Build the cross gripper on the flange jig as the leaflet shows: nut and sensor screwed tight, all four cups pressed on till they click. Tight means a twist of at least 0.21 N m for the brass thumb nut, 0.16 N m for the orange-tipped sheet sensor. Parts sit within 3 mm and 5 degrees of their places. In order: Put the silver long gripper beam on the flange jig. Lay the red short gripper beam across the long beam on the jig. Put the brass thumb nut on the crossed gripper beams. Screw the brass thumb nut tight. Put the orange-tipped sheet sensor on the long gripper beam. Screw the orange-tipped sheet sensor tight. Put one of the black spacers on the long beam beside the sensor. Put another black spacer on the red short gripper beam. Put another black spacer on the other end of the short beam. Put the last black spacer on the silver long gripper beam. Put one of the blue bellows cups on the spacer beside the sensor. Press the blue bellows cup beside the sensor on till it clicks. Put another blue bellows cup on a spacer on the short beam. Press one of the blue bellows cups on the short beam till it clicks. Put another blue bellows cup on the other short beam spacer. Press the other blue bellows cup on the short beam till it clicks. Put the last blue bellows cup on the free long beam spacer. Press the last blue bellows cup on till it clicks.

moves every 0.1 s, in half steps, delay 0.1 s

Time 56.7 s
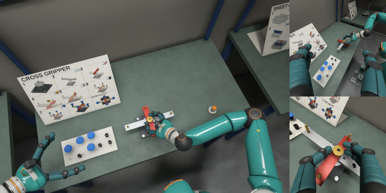C566 R511754327443557559556475579032t500475646i512522646m488526647e615708314 L440678276558548566574503433126t500575645i512426647m488426647e410715200

hold
hold
hold
R500478500
R500458500499496497500
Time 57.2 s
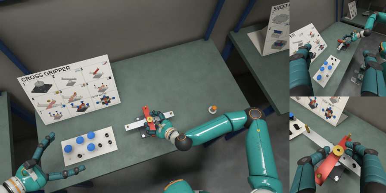C566 R511753327443557559556475579038t500472646i512526646m488527647e615706315 L440678276558548566574502433126t500575645i512426647m488426647e410715200

R499460502498482486500
R501474503498466472500e512420499
R503486504497452461500
R500492504496440453500e493398492
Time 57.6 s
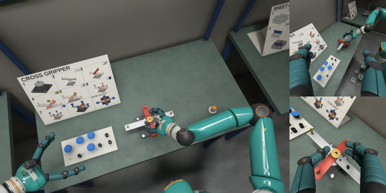C566 R512747327442563551542470585038t500472646i512526646m488527647e617696315 L440678276558548566574503433126t500575645i512426647m488426647e411715200

R498496504496438453500e476406490
R497494505496442453500
R496496503496442453500
R497498501495440453500
